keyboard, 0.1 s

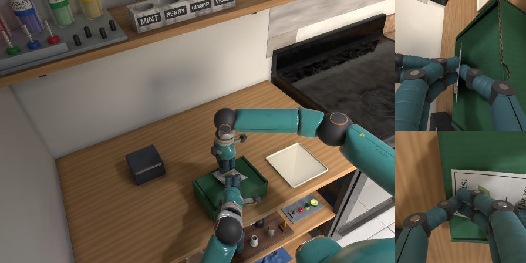R 24 815 683, -5 100 7, 50 9 -86, 0, tips 0 -6 145, 12 3 146, -12 3 146. L 63 805 608, 17 35 92, 20 90 -38, 0, tips 0 5 145, 12 -7 146, -12 -7 146. Base. Camera 1799, -6 68 73, 100 8 0

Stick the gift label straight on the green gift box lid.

R> f4
